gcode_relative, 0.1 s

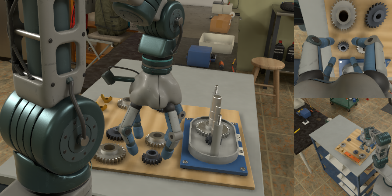R 441 -166 56, 0 0 -100, 69 -73 0, 75, tips 0 -47 158, 47 0 158, 0 47 158, -47 0 158. Base. Camera -221 -210 436, 92 8 -39, 11 -99 5

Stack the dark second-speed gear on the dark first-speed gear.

G91 G1 X0.9 Y-0.5 Z-7.2 A0.0 B0.0 C0.0 S68.4
M100 (thumb) 0.0 4.7 0.1
M100 (index) -5.7 0.0 0.4
M100 (middle) 0.0 -6.8 -0.1
M100 (ring) 6.7 0.0 0.4
